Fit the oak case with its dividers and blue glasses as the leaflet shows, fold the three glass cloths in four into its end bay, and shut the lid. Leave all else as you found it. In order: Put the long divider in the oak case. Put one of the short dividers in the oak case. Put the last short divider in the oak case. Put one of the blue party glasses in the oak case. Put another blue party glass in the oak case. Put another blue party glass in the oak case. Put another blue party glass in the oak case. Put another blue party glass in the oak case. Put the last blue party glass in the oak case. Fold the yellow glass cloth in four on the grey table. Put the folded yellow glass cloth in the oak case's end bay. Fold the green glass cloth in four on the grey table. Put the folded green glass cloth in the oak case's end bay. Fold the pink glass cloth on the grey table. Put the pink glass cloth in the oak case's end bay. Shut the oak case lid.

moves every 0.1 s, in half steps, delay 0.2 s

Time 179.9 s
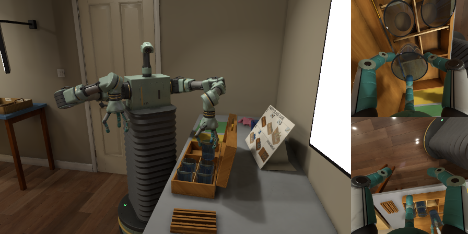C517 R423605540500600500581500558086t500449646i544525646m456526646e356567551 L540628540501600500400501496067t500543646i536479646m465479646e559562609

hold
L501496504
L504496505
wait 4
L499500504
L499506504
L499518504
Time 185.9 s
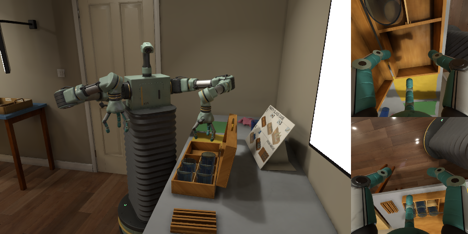C517 R423605540500600500581500558086t500449646i544525646m456526646e356567551 L540630576500600499401500488090t500553646i546474646m454474647e578562632

L528494621500480500500
L528494623500480500500
L528496623502480499500
L530496622502480499500
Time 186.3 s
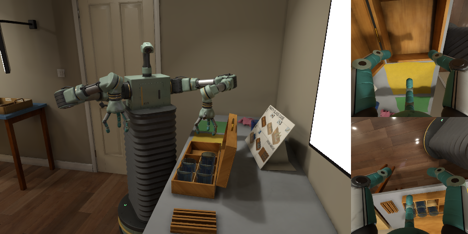C517 R423605540500600500581500558086t500449646i544525646m456526646e356567551 L544630597500600499403499476090t500553646i546474646m454474647e587563653

L534496619502480499500
L538496614500480500500
L549496609501480502500
L560498603502478501500
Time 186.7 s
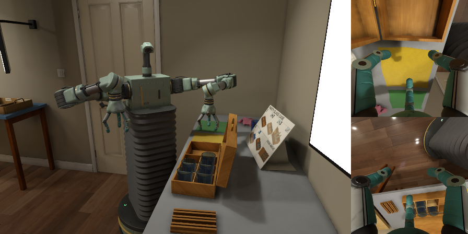C517 R423604540500600500581500558086t500449646i544525646m456526646e356567551 L549629614500600499406500467090t500553646i546474646m454474647e590565668

L573498596502478499500
L580500592502478499500
L583500589500480500500
L585500588500480500500
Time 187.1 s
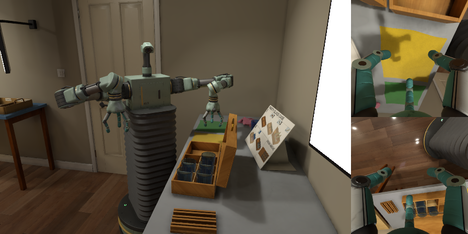C517 R423604540500600500581500558086t500449646i544525646m456526646e356567551 L561629631499600499411499455090t500553646i546474646m454474647e589569696

L585500588500478500500
L587500588501478498500
L587500588502478499500
L587500588501478498500
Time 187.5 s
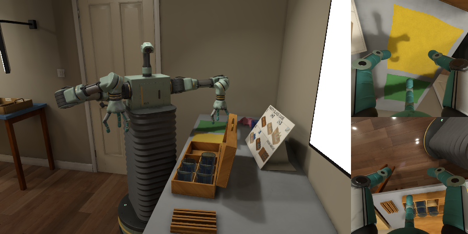C517 R423604540500600500581500558086t500449646i544525646m456526646e356567551 L574630644499600499417499445090t500553646i546474646m454474647e583575715

L587498588502478499500e459524568
L585500588501478498500
L585500588500478500500
L585500588500480500500
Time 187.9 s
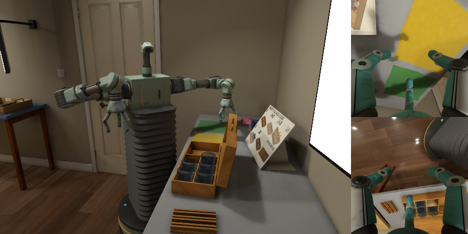C517 R423604540500600500581500558086t500449646i544525646m456526646e357567551 L587630656499600499423499436090t500553646i546474646m454474647e578577725

L588500585502478499500
L591502580501480498500e483502521
L597504570501478498500e494500508
L600508561499480498500e505500495
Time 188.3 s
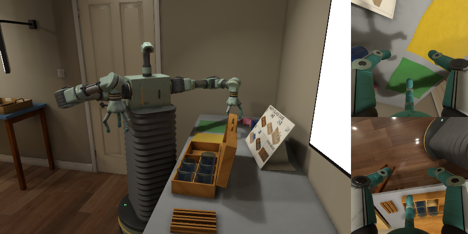C517 R423604540500600500581500558086t500449646i544525646m456526646e357567551 L603630671499600499432499427090t500553646i546474646m454474647e571579734

L606510553499478498500e515494481
L609512546501480498500e523492471
L612512543501480498500e532490458
L611512541502480499500e535492448
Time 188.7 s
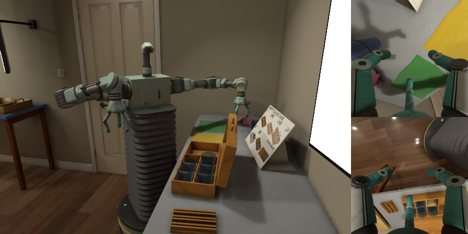C517 R423604540500600500581500558086t500449646i544525646m456526646e357567551 L617632679499600499439499420090t500553646i546474646m454474647e572579733

L613512541499480498500
L611512539499480498500
L603514535501480498500
L590518531501482498500
